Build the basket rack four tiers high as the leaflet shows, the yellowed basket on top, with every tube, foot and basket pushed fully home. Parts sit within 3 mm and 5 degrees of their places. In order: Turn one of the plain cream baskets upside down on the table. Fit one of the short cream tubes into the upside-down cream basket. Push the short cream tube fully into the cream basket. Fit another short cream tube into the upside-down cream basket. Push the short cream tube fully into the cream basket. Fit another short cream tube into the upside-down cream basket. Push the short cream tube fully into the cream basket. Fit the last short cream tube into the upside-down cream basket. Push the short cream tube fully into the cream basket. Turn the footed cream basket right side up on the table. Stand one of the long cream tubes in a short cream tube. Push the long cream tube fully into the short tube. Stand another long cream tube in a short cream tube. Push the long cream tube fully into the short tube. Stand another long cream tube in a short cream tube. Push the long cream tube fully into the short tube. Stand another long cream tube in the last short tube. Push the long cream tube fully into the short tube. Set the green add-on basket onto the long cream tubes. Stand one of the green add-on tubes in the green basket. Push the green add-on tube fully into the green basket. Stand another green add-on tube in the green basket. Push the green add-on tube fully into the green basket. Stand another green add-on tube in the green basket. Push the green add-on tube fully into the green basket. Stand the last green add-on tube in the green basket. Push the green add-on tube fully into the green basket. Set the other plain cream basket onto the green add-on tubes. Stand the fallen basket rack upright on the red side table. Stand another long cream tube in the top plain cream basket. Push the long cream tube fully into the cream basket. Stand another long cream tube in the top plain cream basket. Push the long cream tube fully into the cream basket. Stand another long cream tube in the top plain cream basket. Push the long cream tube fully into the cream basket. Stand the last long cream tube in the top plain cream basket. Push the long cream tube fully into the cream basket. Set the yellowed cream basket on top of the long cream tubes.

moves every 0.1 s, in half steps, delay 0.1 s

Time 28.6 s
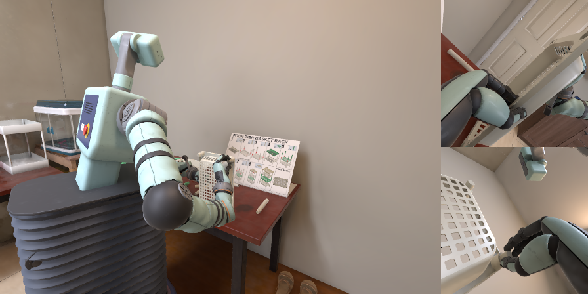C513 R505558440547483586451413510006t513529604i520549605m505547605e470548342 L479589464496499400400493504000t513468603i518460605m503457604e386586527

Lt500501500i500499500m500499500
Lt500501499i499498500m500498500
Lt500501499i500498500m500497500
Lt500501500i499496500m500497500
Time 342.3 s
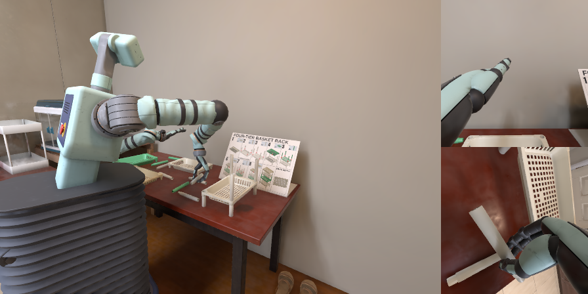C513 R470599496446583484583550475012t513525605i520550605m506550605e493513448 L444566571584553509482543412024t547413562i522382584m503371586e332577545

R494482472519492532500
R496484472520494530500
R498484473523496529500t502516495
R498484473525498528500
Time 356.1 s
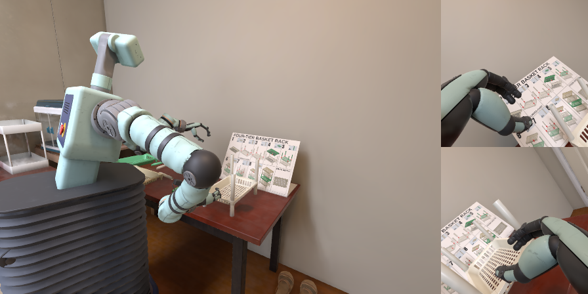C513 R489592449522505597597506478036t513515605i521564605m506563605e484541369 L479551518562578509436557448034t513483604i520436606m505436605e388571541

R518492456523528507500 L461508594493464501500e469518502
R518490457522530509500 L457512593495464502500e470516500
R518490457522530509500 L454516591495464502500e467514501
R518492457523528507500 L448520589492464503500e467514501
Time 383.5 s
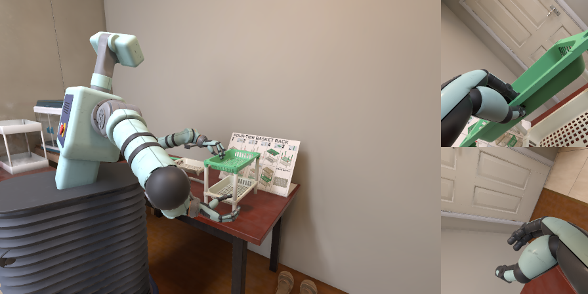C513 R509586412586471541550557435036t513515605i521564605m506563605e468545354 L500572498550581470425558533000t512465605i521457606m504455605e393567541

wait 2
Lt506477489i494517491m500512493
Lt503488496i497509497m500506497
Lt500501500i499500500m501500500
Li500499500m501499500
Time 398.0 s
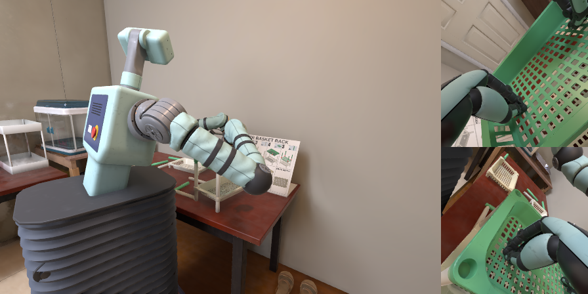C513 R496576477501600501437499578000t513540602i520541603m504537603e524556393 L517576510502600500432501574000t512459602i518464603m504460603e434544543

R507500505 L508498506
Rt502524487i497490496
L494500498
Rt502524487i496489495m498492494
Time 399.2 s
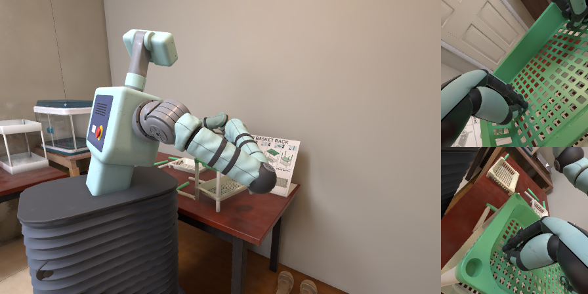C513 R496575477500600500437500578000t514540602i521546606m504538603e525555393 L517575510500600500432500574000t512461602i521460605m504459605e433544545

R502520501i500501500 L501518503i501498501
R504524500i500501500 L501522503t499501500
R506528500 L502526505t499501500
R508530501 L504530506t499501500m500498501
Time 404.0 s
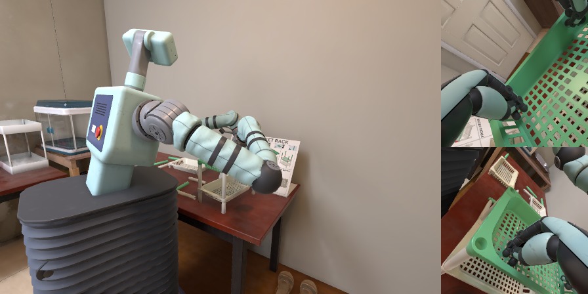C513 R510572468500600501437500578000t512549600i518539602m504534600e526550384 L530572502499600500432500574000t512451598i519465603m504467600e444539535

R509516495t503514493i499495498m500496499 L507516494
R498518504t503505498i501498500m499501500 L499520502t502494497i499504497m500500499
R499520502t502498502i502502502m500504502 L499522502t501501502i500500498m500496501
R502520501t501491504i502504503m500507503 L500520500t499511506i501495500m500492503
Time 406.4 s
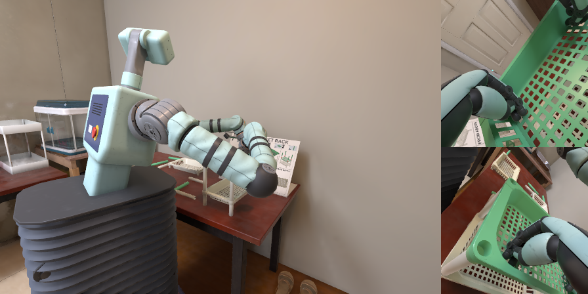C513 R513577467500600501437500578000t514550598i518535600m504534600e524552381 L534577500501600500432500574000t513449597i516470599m504469599e450538526

R491528511e489522506 L488528514
R488528504e486522498 L484528507
R487528495 L486528498
R494528489 L492528494
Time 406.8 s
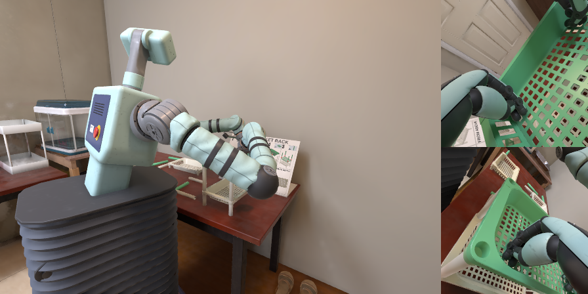C513 R512577468500600501438499578000t513550598i518534600m504533600e524553382 L533577500501600500432500574000t513449597i516470599m504469599e448540529

R503528488 L500528494
R507528494 L504526500t502497498i502496503m500499500
R509528499 L504526506t502497499m500499501
L504526506t503491495i500499502m500502499
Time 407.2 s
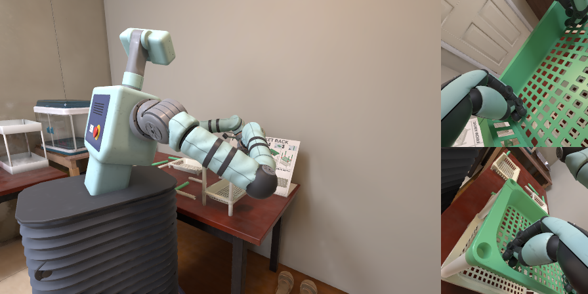C513 R512577467500600501437499578000t513551598i518534600m504533600e523553381 L533578500501600500432500574000t513449597i516470598m504469599e448540529

R506528500 Li500500502
Li500501501
Li499501500
L504528506
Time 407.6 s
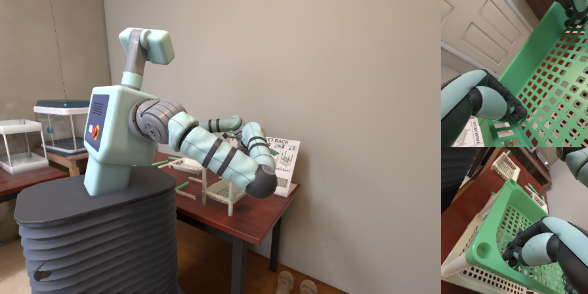C513 R512577467500600501437499578000t513551598i518534600m504533600e523553381 L533577500500600500432500574000t511449597i516471599m504470599e448539528

R509530504 L507534509
R510532506 L507538514t504491495i500500501
R507532509 L500538515i501499502
R500532511 L493538517
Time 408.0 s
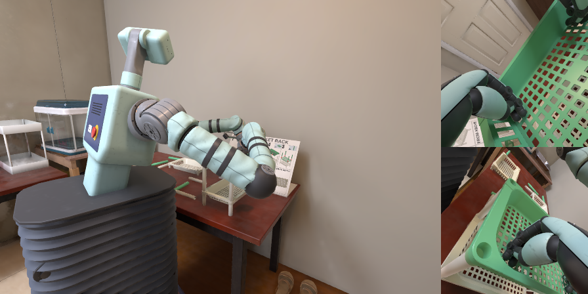C513 R512577468501600501437500578000t513551598i518534600m504533600e524553382 L533578500501600500432500574000t512448597i516471599m504469599e449539528

R496532505 L492538510i500500501
R493532497 L491538501
R498532488 L493538495
R504530484 L499538491
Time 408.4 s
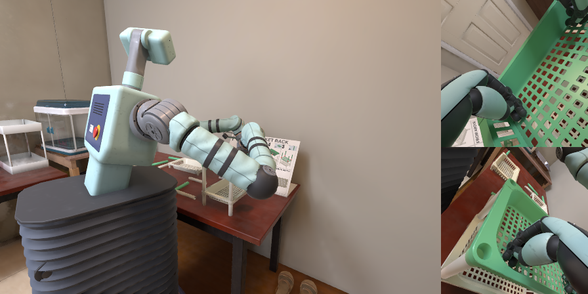C513 R512577467500600501437499578000t513551598i517534599m504533600e524553382 L533578500501600500432500574000t511448596i516472598m504470599e448540529

R511530485 L508536492
R517530490t503512493 L513536495i501498502
R522530498 L516536502
R521532507 L516536509
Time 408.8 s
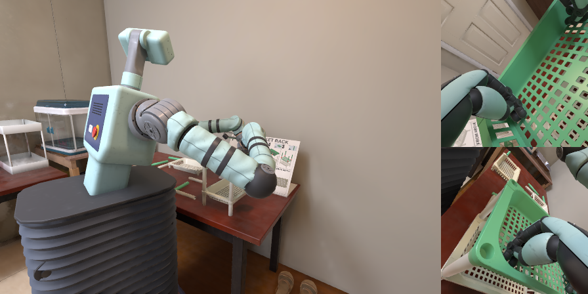C513 R512577466501600501437500578000t513551598i518535600m504533600e523553380 L533578499501600500432501574000t511447596i516472597m504470598e449540527

R515532511 L509536515
R508532512 L502536516i500499502
R504532506 L500536511
R502532501 L498536506
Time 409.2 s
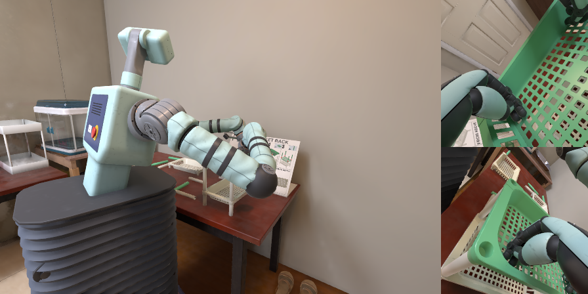C513 R513577467500600501437499578000t513551598i518534600m504533600e524553381 L534578500501600500432500574000t511447596i516472598m504470598e449539527

L498536506
hold
hold
R498512499e496510500 L494512504
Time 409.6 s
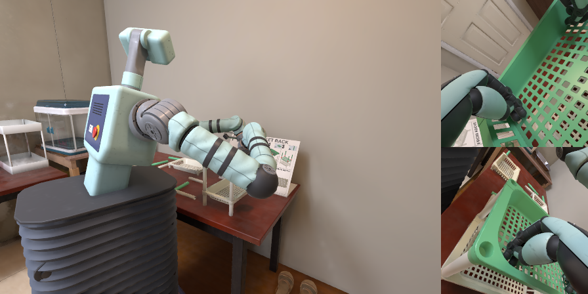C513 R513577467500600501437499578000t513551598i518534600m504533600e524553381 L534578500501600500432500574000t511447596i516472598m504470598e449540528

R494494498e503498499 L490488502
R494470500e508482501 L491466501
R492448499t503513492e515468506 L491444496i499504498
R491430496i498494497e518458508 L492428494
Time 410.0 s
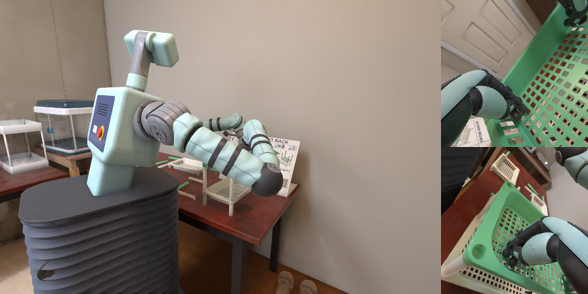C513 R513573467500600500437500578000t513551599i519538602m504533600e525551381 L533573501500600500432500574000t512447596i518466602m504469599e448539531

R493432497e519460512 L493432497
R498458499 L496458500
hold
Lt503495498i499505497m499500500
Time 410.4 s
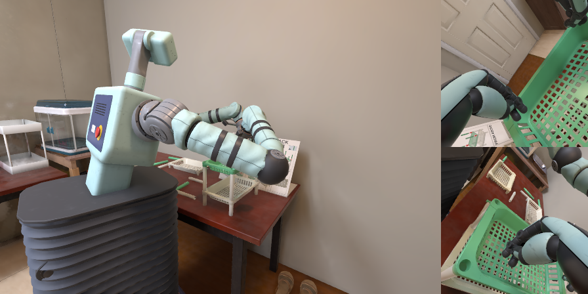C513 R512562466501600500437500578000t513551599i519538602m504533600e529543382 L532561500500600500432500574000t512447596i518466602m504469599e448532533

Rt502510494i498496498m500498499 Lt502502502i501501498m499497501
R496500500t500503499i500500499m500502501 Lt500509507i503498500m500493503
Rt499495504i501503500m500505503 Lt499515509i504495501m499490504
R497502501t499489505i502506500m500508503 L497502501i503495501
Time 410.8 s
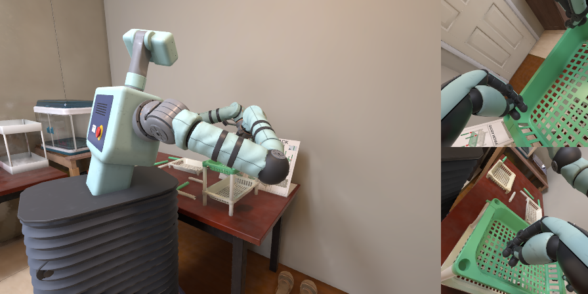C513 R512562466500600500437500578000t513550599i519539602m504534600e529543382 L533562500500600500432500574000t512448599i519464602m504466600e449532533

R497504503i502505501 L497506503t499515505i502495500m500492503
Rt499489504m500507502 Lt498511503i501497500m500495502
Rt498490504m499505502 Lt498509503
Ri502503502m499505502 Lt497507503i501499501m500497502
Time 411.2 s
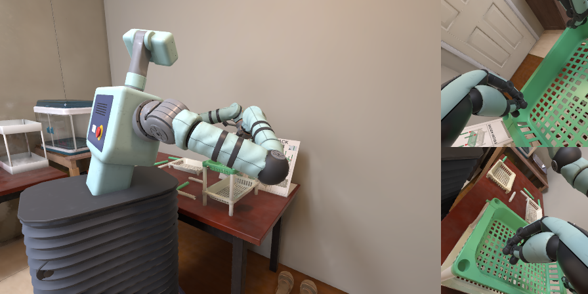C513 R512562467500600500437500578000t513549601i520542602m504537600e529543382 L533562500500600500432500574000t513453601i521461602m504462601e448533533

hold
R498488499 L492500503500498500500t497509503i501502499m500496502
R497454501 L476500516499494497500t497515504i502493502m499487504
R497434501 L456498534498486495500t496531505i503475503m500471504
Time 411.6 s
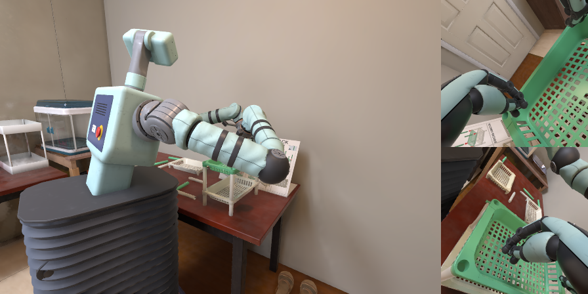C513 R512560467500600500437500578000t513548602i522543603m504538601e529542382 L532562501500600500431500573000t513453602i521461602m504462601e448533533

R496456500m500504502 L433498552498478495500t495542504i502466502m499467503
R496486500 L419502564499474493500t498533501i499477500m501478500
L416504567497470492500i498486499m501487499
L416504567496468494500t502508499i498494500
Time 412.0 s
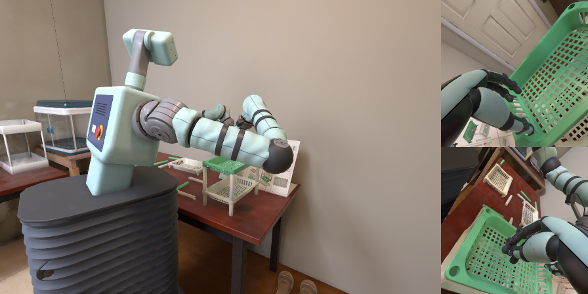C513 R512552467500600500437500578000t513548602i522543603m504538601e532536383 L517563513506600500420505560049t510491607i523430604m504430605e433539547

L416506567497468497500t502503499m501496500
L418508568497466497500i498498500
Rt497492502 L419510566497464497500i499499500
L419510564497464497500
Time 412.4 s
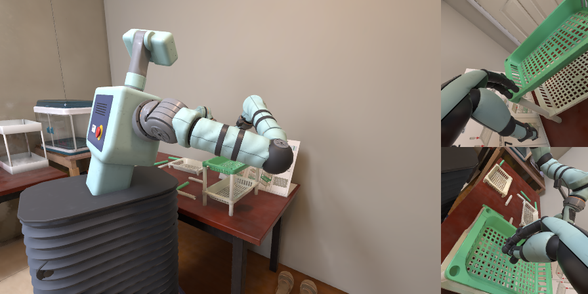C513 R512553467500600500437500578000t513548602i522543603m504538601e531536383 L499564527511599500408510537058t511496606i521425604m505425604e410542559

Ri501502501 L421512565496464498500
L425512562496464498500t501500499i499500501m500501501
L425512560496462498500
L428514559497462501500
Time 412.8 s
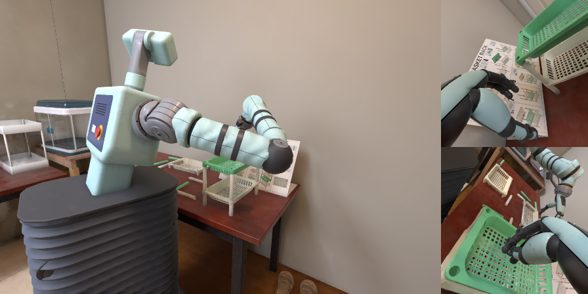C513 R512553467500600500437500578000t513547601i522543604m504538600e531536383 L482567541514599501401514510058t512496605i521425605m505425605e387542563

L431514558497462501500e424490495
L432514554497462501500e428490490
L432516554499464502500
Rm500504502 L435516553498464504500
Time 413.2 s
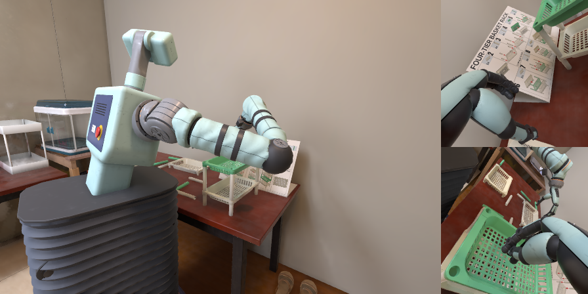C513 R512553467500600500437500578000t513547601i522543604m504538600e531536383 L465571555513599502403513478058t512496605i520425605m505426605e364538561

L436516551497462503500
L438516550498462504500
L438516550498462504500
L438518550498462504500
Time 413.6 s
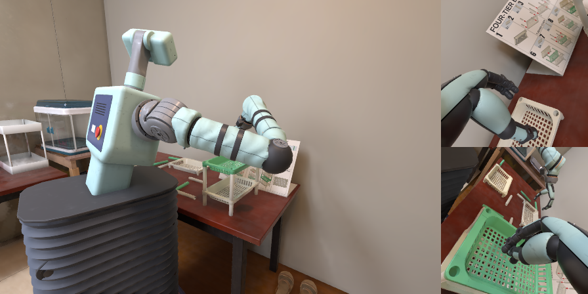C513 R511553467500600500437500578000t513547601i522543604m504538600e531536383 L453575565511599503412511454058t512496605i520425605m505426605e355533559

L439518548500462506500
L441518549500462506500
L441518549500462506500
L442520547499462508500
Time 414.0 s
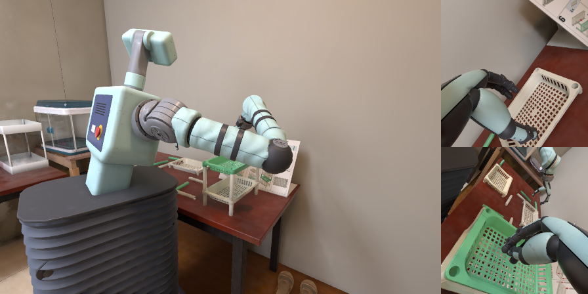C513 R511553467500600500437500578000t513547601i522543604m504538600e531536383 L438580578505600504431507428058t512496605i520425605m505426605e345527555

L442520547499464508500
L443520548499464508500
L444518546499462508500
L444520546499462508500e497512497
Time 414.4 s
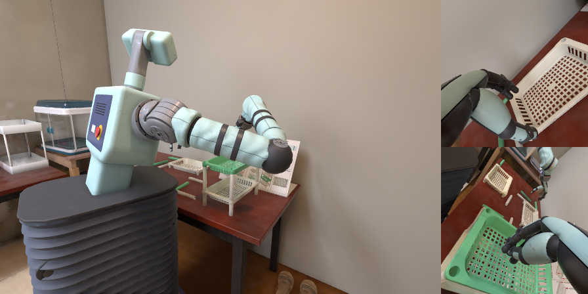C513 R511553467500600500437500578000t513547601i522543604m504538600e531536383 L426585588499600503453502412058t512496605i520425605m505426605e342525554

L444520546501462509500
L445522544500464511500
L446522542500464511500
L446522542500462511500
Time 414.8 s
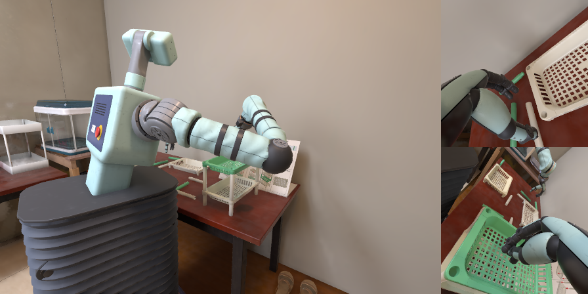C513 R511553467500600500437500578000t513547601i522543604m504538600e532536383 L415590597493600501476499403058t512496605i520425605m505426605e342527553

L448522543500462511500
L448524543500464511500
L448524543502466512500
L448526541501466513500
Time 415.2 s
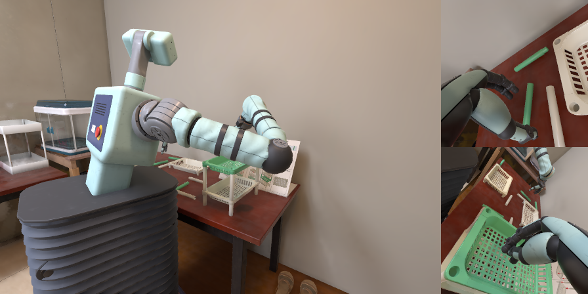C513 R511553467500600500437500578000t513547601i522543604m504538600e531536383 L403595607485599497504498400058t512496605i520425605m505426605e344530554

L452530538499466513500
Rt496492502i501502500 L457532536500470511500
L467540527501476509500
Ri501502501 L477542519501482507500
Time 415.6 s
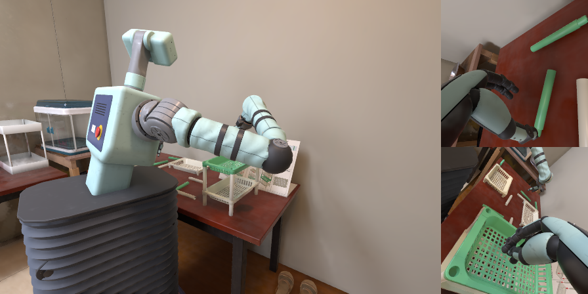C513 R511553467500600500437500578000t513547601i522543603m504538600e531536383 L392603616478597492528499404058t512496605i520425605m505426605e348537555

L487532510500490504500
L495520502
L498508499
Rt496493503 L499500497502500501500
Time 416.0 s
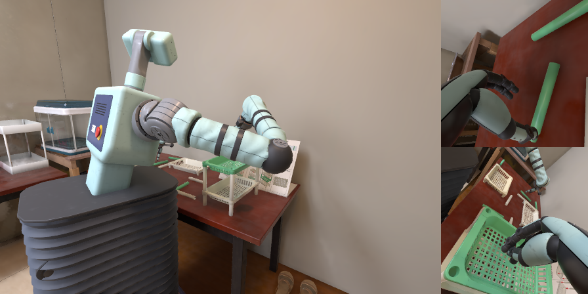C513 R511553467500600500437500578000t513546601i523544604m504538600e531536383 L389609618476597491534499406058t512496605i520425605m505426605e352542555

hold
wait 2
L501496498
R502496496 L502494496
L502492496
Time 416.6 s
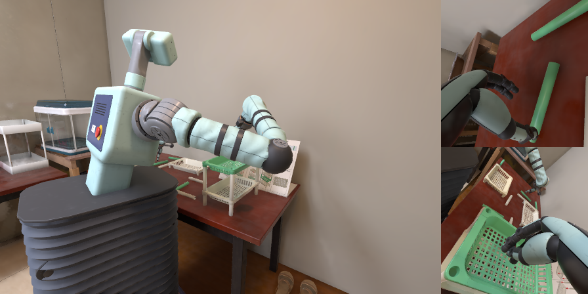C513 R511553467500600500437500578000t513546602i523545604m504538600e531536383 L389610618476597491534500406058t512496605i520425605m505426605e352543555

R502496496 L502492496
Ri500500499
L501496498
hold
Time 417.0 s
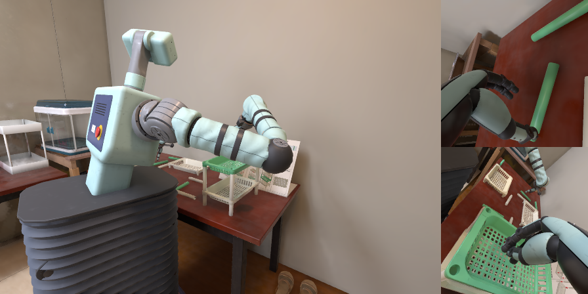C513 R512552467500600500437500578000t513546602i523544604m504538600e531536383 L390609618476597491534500406058t512496605i520425605m505426605e352543555

L501500498t500496500i500504500m500504500
Ri500500501 L501508498t500495500i500505500m500505500
L501516498i500505500m500505500
Rt497493502 L500524500t500496500i500505500m501505500
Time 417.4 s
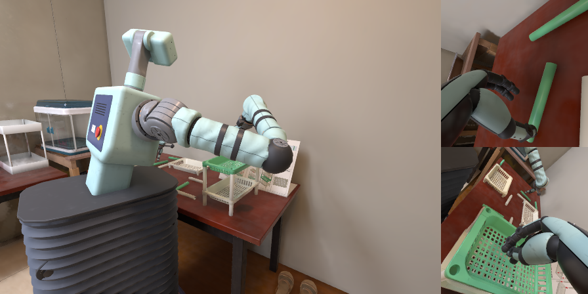C513 R512552467500600500437500578000t513546602i523544604m504538600e532536383 L390611618476597491534500406050t513492605i520429605m505430605e353544555

L500528500t500496500i500505500m501505500
L501526498t500496500i500505500m500505500
L501520498t500496500i500505500m500505500
L501512498t500496500i500505500m500505500
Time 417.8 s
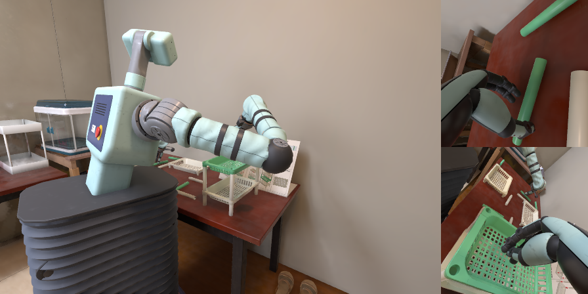C513 R512552467500600500437500578000t513545602i523544604m504538600e532536383 L390617618476597491535500406040t513488605i520435605m505435605e355547554

L499504497t500496500i500505500m500505500
Ri499500500 Lt500496500i500505500m500505500
Lt500496500i500505500m500505500
Ri499500499 Lt500495500i500505500m500506500
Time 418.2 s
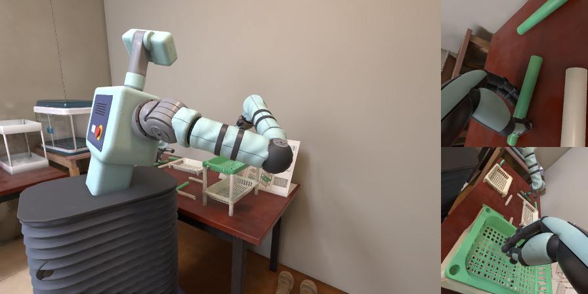C513 R512552467500600500437500578000t513545602i523544604m504538600e532536383 L390619618476597491534500406030t513484605i520441605m505442605e356549554

Lt500495500i500505500m500506500
Lt500495500i500505500m500506500
Lt500495500i500506500m500506500
Lt500495500i500506500m500506500
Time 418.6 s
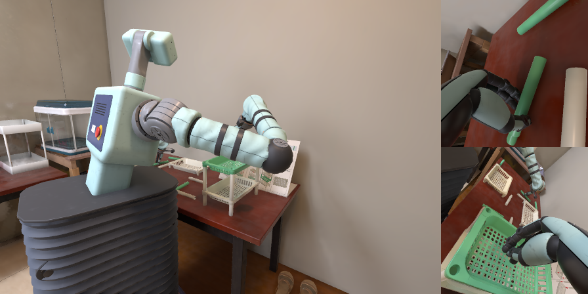C513 R512552467500600500437500578000t513545602i522544604m504538600e532536383 L390619618476597491534500406018t513478605i520446606m506449606e356549554

Lt500497500i500506500m500506500
Rt496493502 Lt500495499i499503499m500502499
Ri500500501 Lt501489497i499504498m499504497
Lt502483495i499506497m499506496
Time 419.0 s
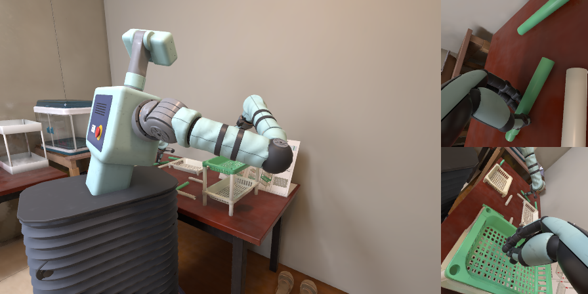C513 R512552467500600500437500578000t513545601i522544604m504538600e532536383 L391619618476597491534500406014t513478605i520449606m506452606e356549554

L498496499i499507497
L500488500t501483495i499509498m500508497
L501478498t501487496i499507498m500506497
L499464497t501488497
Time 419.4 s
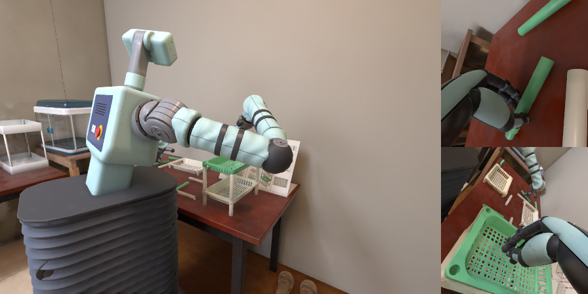C513 R512552467500600500437500578000t513545601i522545605m504538600e532536383 L391618618476597491535500406012t513476605i521450606m506452606e356548554

L499456497i499506498m499506497
L499456497
Rm499505503 L498462499
Ri501500500 L498478499
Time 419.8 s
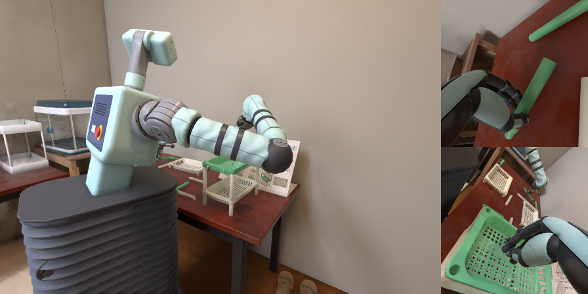C513 R512552467500600500437500578000t513545601i522545605m504538600e532536383 L390609618476597491534500406013t512476605i521450605m505452605e353544554

L501490498
hold
hold
Rt497495501i500501499m499504502
Rt510499500i502514502m500511506
